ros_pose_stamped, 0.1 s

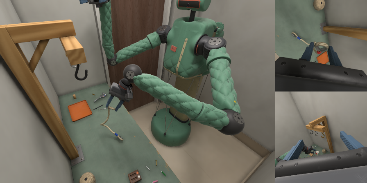R 722 -244 779, 73 68 -7, 68 -73 -5, 110. L 861 186 346, 55 -14 -83, 69 -48 54, 43. Camera 1039 656 823, -46 -64 -61, -81 59 0
right_pose: {position: {x: 0.7216, y: -0.2445, z: 0.7790}, orientation: {x: -0.688, y: -0.252, z: -0.626, w: 0.267}}
right_gripper: {position: 0.1100}
left_pose: {position: {x: 0.8612, y: 0.1856, z: 0.3465}, orientation: {x: 0.834, y: 0.467, z: 0.215, w: 0.202}}
left_gripper: {position: 0.0427}

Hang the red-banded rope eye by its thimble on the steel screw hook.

right_pose: {position: {x: 0.7216, y: -0.2448, z: 0.7789}, orientation: {x: -0.687, y: -0.252, z: -0.627, w: 0.268}}
left_pose: {position: {x: 0.8700, y: 0.1634, z: 0.4013}, orientation: {x: 0.889, y: 0.330, z: 0.269, w: 0.168}}
left_gripper: {position: 0.0331}
